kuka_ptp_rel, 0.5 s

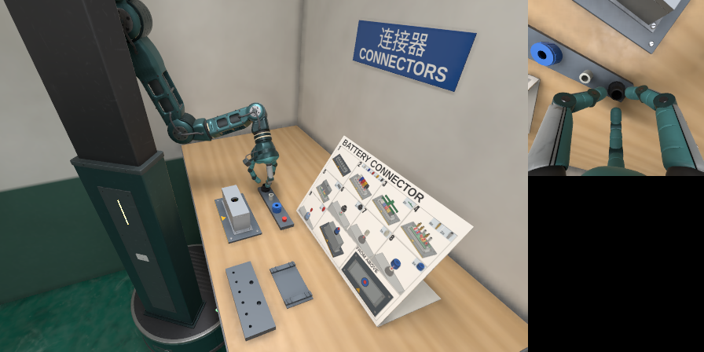R joints 73 9 98 -38 -92 -114, 125 -374 860, -1 0 -100, 82 57 -1, 33, tips 0 -25 152, 21 12 153, -21 12 153. Torso joints 745. Base. Camera -657 -590 1432, 79 22 -56, 26 -97 -2

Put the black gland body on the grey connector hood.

PTP_REL {A1 -0.10, A2 -0.34, A3 -2.10, A4 0.01, A5 1.86, A6 1.58}
GRIP(32.7)
